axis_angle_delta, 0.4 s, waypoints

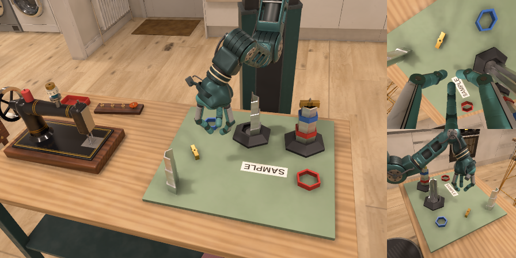R 465 -262 134, 0 0 -100, -24 97 0, 21, tips 0 -19 153, 17 10 153, -16 9 152. Base. Camera 1161 -284 713, -77 -5 -64, 3 99 -11

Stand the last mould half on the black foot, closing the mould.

position: 8.3 -14.0 4.1; rotation: 0.00 -0.01 1.00 9.5; index: 0.0 0.0 -0.1; middle: 0.0 0.0 0.0
base: 0.0 0.0 0.0
